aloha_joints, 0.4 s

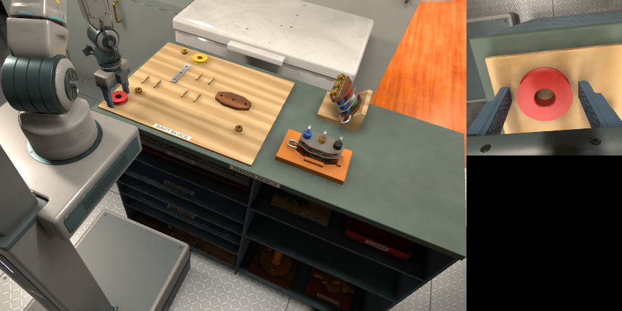R joints -24 42 -5 136 49 4 63, 378 108 823, 0 -1 -100, 100 -4 0, 74. Torso joints 586. Base. Camera -315 -535 1585, 62 20 -76, 38 -92 7
[-0.414, 0.731, -0.088, 2.366, 0.854, 0.069, 1.102, 0.67, 0.586, 0.000, 0.000, 0.000]

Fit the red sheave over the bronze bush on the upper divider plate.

[-0.408, 0.734, -0.082, 2.366, 0.855, 0.063, 1.099, 0.31, 0.586, 0.000, 0.000, 0.000]
